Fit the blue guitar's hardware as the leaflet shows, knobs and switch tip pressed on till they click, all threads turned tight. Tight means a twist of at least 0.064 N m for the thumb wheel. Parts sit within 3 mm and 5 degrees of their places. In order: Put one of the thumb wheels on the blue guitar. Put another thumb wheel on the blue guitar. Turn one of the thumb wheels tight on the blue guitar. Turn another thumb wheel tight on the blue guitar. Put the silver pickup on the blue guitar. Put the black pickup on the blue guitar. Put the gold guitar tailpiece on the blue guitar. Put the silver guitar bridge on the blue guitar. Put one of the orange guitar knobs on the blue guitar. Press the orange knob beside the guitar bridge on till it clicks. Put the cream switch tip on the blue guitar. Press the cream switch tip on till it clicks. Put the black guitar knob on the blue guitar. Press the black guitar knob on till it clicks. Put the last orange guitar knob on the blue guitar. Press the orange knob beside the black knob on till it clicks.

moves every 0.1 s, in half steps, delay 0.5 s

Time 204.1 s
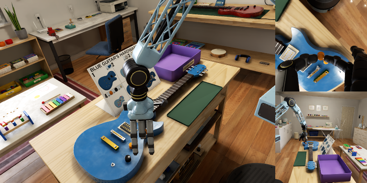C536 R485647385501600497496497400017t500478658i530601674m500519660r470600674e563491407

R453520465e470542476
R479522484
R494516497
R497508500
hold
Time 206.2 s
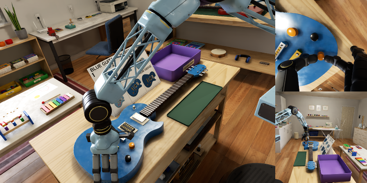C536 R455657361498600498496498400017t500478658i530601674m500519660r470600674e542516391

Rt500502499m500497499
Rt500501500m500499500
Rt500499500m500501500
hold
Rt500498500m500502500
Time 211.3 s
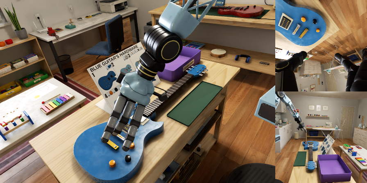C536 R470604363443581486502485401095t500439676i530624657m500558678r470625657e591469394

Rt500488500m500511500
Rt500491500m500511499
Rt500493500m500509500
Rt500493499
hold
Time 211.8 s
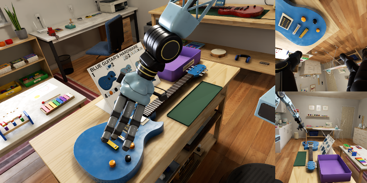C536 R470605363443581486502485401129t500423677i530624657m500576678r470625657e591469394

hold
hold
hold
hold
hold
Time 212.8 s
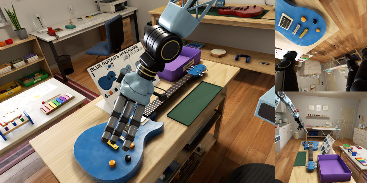C536 R470605363443581486502485401152t500407675i530624657m500591678r470625657e591469394

hold
hold
hold
hold
hold
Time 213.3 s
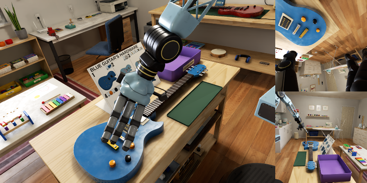C536 R470605363443581486502485401152t500407675i530624657m500591678r470625657e591469394

done
